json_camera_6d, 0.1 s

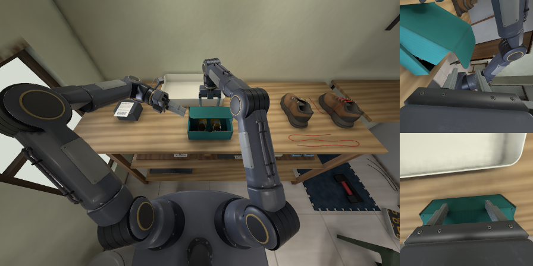R 54 -161 782, 0 63 77, 100 0 0, 90. L -74 -89 565, 90 43 12, 20 -16 -97, 41. Base. Camera 629, 0 -58 -82
{"right": {"position": [0.054, -0.161, 0.782], "rotation": [-0.001, -0.773, 0.634, 1.000, -0.001, -0.001], "gripper": 0.090}, "left": {"position": [-0.074, -0.089, 0.565], "rotation": [0.398, -0.889, 0.228, 0.202, -0.158, -0.967], "gripper": 0.041}, "base": [0.000, 0.000, 0.000]}

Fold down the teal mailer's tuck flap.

{"right": {"position": [0.054, -0.161, 0.782], "rotation": [0.000, -0.773, 0.634, 1.000, -0.001, -0.001], "gripper": 0.090}, "left": {"position": [-0.074, -0.090, 0.557], "rotation": [0.464, -0.876, 0.128, 0.244, -0.013, -0.970], "gripper": 0.042}, "base": [0.000, 0.000, 0.000]}
